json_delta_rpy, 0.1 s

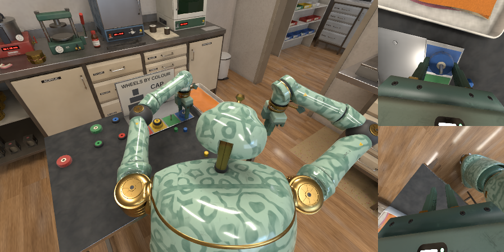R 442 -254 130, 0 0 -100, -100 0 0, 22. L 681 103 27, 0 1 -100, -85 -53 0, 55. Base. Camera -129 101 691, 73 -3 -68, -2 -100 2

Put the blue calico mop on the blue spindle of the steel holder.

{"left": {"rotation": {"roll": 0.0, "pitch": 0.1, "yaw": 0.3}, "grip": 0.45}}
